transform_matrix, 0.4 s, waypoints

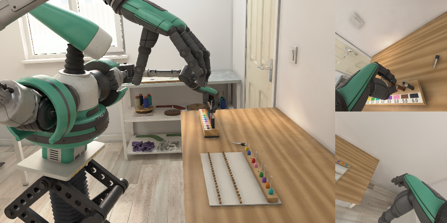R 481 -388 435, 0 0 -100, 100 0 0, 96, tips 15 -12 123, 21 106 124, 4 106 125, -13 107 122, -28 104 102. L 465 492 123, 6 6 -100, -85 -53 -8, 4, tips 15 -37 124, 24 -55 126, 5 -58 126, -10 -43 56, -22 -42 51. Base. Camera 603 -880 522, -24 93 -28, 97 24 -5
right matrix: -0.001 1.000 0.001 0.481 1.000 0.001 0.000 -0.388 0.000 0.001 -1.000 0.435; gripper: 0.096; thumb: 0.015 -0.012 0.123; index: 0.021 0.106 0.124; middle: 0.004 0.106 0.125; ring: -0.013 0.107 0.122; little: -0.028 0.104 0.102
left matrix: 0.530 -0.846 0.060 0.465 -0.847 -0.527 0.063 0.492 -0.022 -0.084 -0.996 0.123; gripper: 0.004; thumb: 0.015 -0.037 0.124; index: 0.024 -0.055 0.126; middle: 0.005 -0.058 0.126; ring: -0.010 -0.043 0.056; little: -0.022 -0.042 0.051
base: 0.000 0.000 0.000

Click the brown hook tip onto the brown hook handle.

right matrix: -0.001 1.000 0.001 0.482 1.000 0.001 0.000 -0.387 0.000 0.001 -1.000 0.434
left matrix: 0.530 -0.846 0.059 0.465 -0.848 -0.527 0.061 0.492 -0.021 -0.082 -0.996 0.121; gripper: 0.019; thumb: 0.015 -0.027 0.124; index: 0.024 -0.067 0.125; middle: 0.005 -0.068 0.125; ring: -0.010 -0.043 0.058; little: -0.022 -0.041 0.052
